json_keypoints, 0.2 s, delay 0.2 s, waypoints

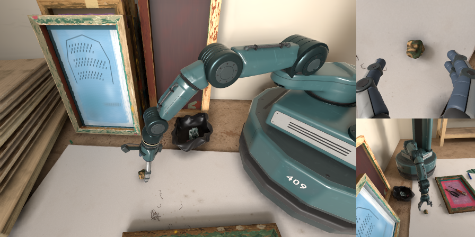R 390 512 80, 15 23 -96, 90 -44 3, 94, tips 0 -55 122, 10 54 124, -10 53 124. Camera 42 639 622, 57 -49 -66, -66 -75 -1
{"arm": {"points": [371.5, 483.8, 195.4, 338.6, 537.2, 78.3, 440.8, 486.7, 82.0], "thumb": [0.0, -54.9, 122.4], "index": [9.7, 53.9, 123.6], "middle": [-9.7, 53.1, 123.5]}}

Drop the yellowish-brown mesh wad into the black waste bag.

{"arm": {"points": [377.7, 491.3, 152.8, 358.5, 537.8, 36.2, 433.2, 501.0, 39.0], "thumb": [0.0, -40.5, 122.5], "index": [9.7, 35.8, 123.6], "middle": [-9.7, 35.1, 123.5]}}
